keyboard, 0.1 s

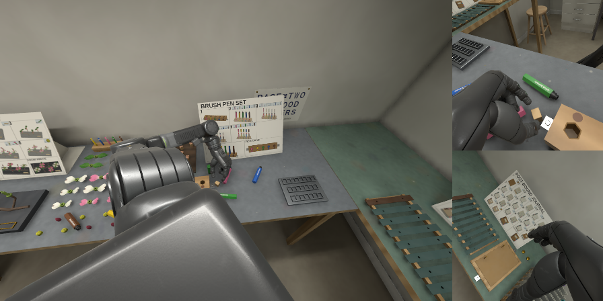R 604 190 -173, 0 100 0, 84 0 55, 96, tips 15 -12 123, 21 106 124, 4 106 125, -13 107 122, -28 104 102. L -39 622 387, -22 91 -36, -85 0 53, 16, tips 15 -26 124, 15 -70 126, 6 -43 74, -10 -40 66, -21 -40 60. Base. Head 57 48. Camera 671, 0 75 66, 100 0 0

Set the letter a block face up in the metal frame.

-
